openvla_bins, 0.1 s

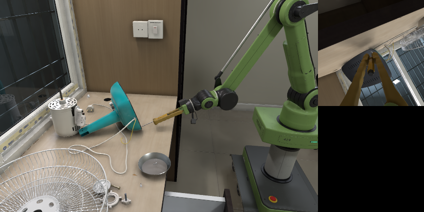R -10 72 1079, -92 40 1, 7 20 -98, 8. Camera 606, 0 -89 -46

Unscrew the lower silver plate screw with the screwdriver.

128 127 128 161 113 127 0
